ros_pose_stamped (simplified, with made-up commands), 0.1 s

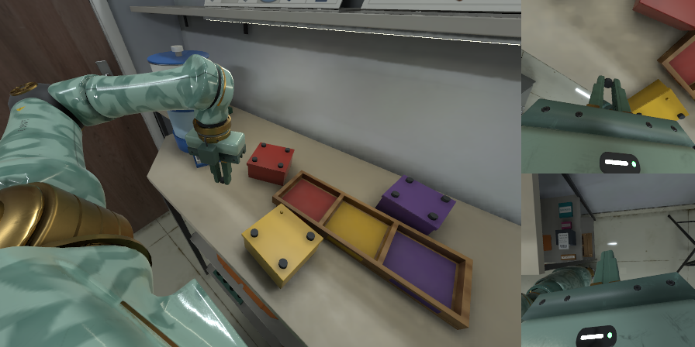R 295 -530 123, 49 9 -87, 16 -99 -1, 0. L 349 337 103, -1 1 -100, 44 -90 -1, 15. Base. Head 42 43. Camera 173 56 414, 54 49 -68, 67 -74 0
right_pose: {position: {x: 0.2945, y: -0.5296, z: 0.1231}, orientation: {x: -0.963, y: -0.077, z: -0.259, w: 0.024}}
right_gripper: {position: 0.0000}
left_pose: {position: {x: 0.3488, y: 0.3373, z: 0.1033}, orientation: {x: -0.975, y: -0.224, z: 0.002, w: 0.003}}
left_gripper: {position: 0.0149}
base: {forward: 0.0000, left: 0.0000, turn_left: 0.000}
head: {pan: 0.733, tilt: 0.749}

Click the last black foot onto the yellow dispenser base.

right_pose: {position: {x: 0.2945, y: -0.5296, z: 0.1230}, orientation: {x: -0.962, y: -0.077, z: -0.259, w: 0.024}}
left_pose: {position: {x: 0.3633, y: 0.2814, z: 0.1021}, orientation: {x: -0.975, y: -0.224, z: 0.002, w: -0.001}}
left_gripper: {position: 0.0068}
base: {forward: -0.0001, left: 0.0000, turn_left: 0.000}
head: {pan: 0.732, tilt: 0.749}
